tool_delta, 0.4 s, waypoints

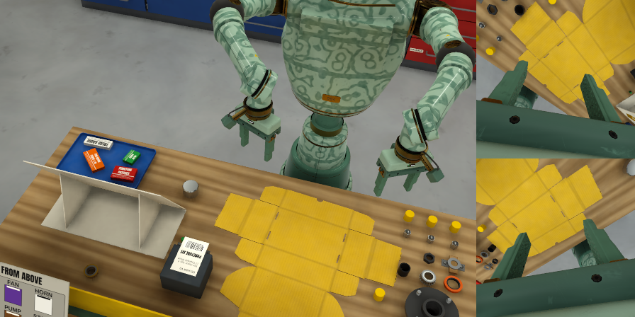R 59 957 890, 1 100 -5, -73 4 68, 69. L 386 962 769, -5 100 -3, -97 -5 -24, 69. Base. Camera 1359, 1 75 67, 100 -1 0

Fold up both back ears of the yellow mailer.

R498504597500499500500 L500495598 B500500500
